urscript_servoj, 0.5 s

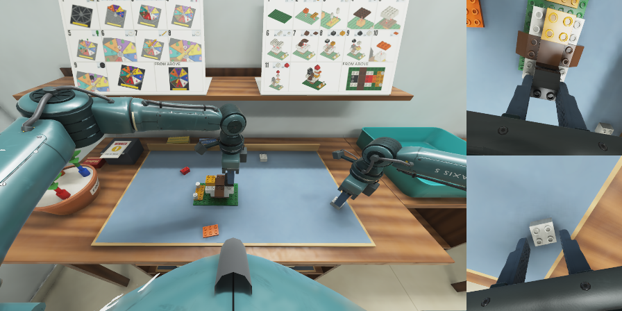R joints 90 73 -107 107 -96 74 -2, 406 -370 52, 1 -1 -100, 62 -79 1, 41. L joints 96 14 -103 90 95 -79 -16, 451 7 117, 1 1 -100, 100 -2 1, 31. Torso joints 336. Base. Head 0 42. Camera 111 0 511, 75 0 -67, 0 -100 0
servoj([1.5658, 1.2665, -1.8644, 1.8757, -1.6754, 1.2902, -0.0387]) # right
rq_move(161) # right
servoj([1.6760, 0.2427, -1.7897, 1.5711, 1.6641, -1.3866, -0.2820]) # left
rq_move(184) # left
set_torso([0.336])
set_base([0.000, 0.000, 0.0000])
set_head([0.0003, 0.7323])

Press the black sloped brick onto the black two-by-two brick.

servoj([1.5689, 1.2691, -1.8628, 1.8788, -1.6742, 1.2940, -0.0386]) # right
servoj([1.6770, 0.2468, -1.7829, 1.5757, 1.6696, -1.3936, -0.2817]) # left
rq_move(252) # left
set_torso([0.335])
set_base([0.000, 0.000, 0.0002])
set_head([0.0021, 0.7322])
